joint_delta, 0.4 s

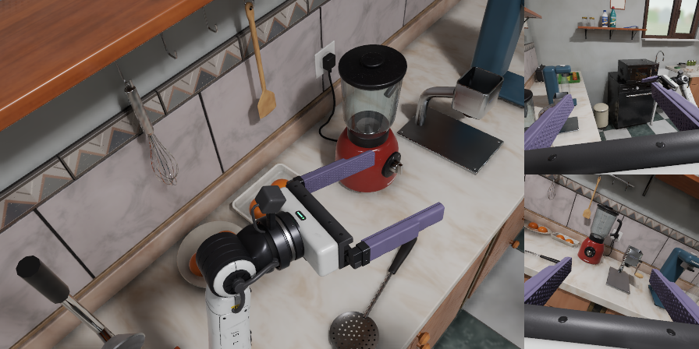R joints 10 32 45 117 -76 87 -50, 437 -329 289, 67 74 -7, 73 -63 27, 128. L joints 50 61 16 107 -56 80 -2, 393 266 500, 46 -88 -10, -86 -47 17, 128. Torso joints 397. Camera -4 385 1017, 64 10 -76, 0 -99 -13

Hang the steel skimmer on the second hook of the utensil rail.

R501501501499501500500500 L540521440512489490523460
